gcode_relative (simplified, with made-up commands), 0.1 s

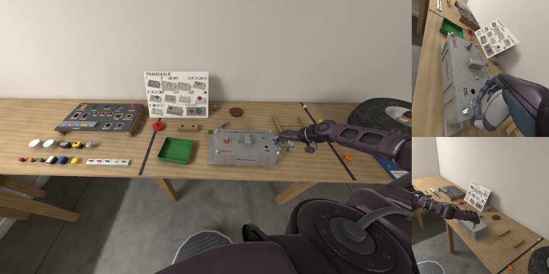R 361 -486 146, 0 0 -100, 93 38 0, 7, tips 14 22 91, 17 47 93, 5 37 54, -9 35 48, -18 35 44. Base. Head -20 50. Camera 122 -31 671, 60 -22 -77, -34 -94 0

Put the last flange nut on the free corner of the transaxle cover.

G91 G1 X-0.8 Y-1.3 Z-3.2 A0.0 B0.0 C0.4 S0.0
